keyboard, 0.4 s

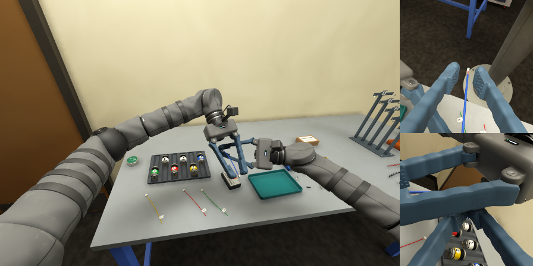R 75 347 443, -98 5 20, 11 -71 70, 0. L 111 352 346, 32 61 -73, -93 6 -37, 22. Camera 599, 0 53 85, 100 0 0

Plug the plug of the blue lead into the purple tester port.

R> x1 L> f1 w1 k1
